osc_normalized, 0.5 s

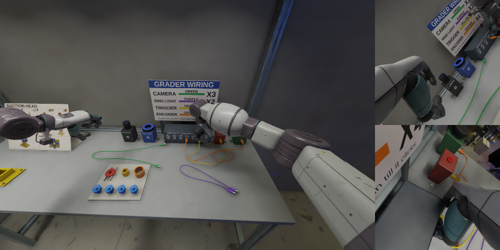R 803 -50 922, -3 41 -91, -13 -90 -41, 1, tips 23 41 133, 27 71 135, 9 55 79. L 667 497 1103, 40 3 -92, -84 42 -35, 17, tips 24 -32 133, 25 -85 135, 8 -54 93. Base. Camera 187 4 1490, 82 3 -57, 4 -100 0

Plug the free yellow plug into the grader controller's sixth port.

[-0.145, -0.054, 0.274, -0.013, -0.016, 0.012, 0.73, -0.002, -0.064, 0.005, -0.016, 0.083, 0.002, 0.000, -0.007, 0.050, 0.176, -0.556, -0.286, -0.036, 0.006, 0.338, 0.72, 0.000, 0.000, 0.000, 0.000, 0.000, 0.000, 0.000, 0.000, 0.000, 0.000, 0.000, 0.000]
